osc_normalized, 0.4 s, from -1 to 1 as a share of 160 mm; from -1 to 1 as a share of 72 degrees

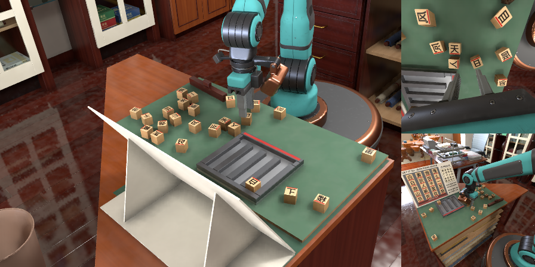R 474 282 787, 0 2 -100, -86 -51 -1, 36. Camera 1037 1113 1430, -37 -73 -58, -86 51 -9

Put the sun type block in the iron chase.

[-0.041, -0.067, -0.028, -0.004, -0.001, 0.072, 0.35]
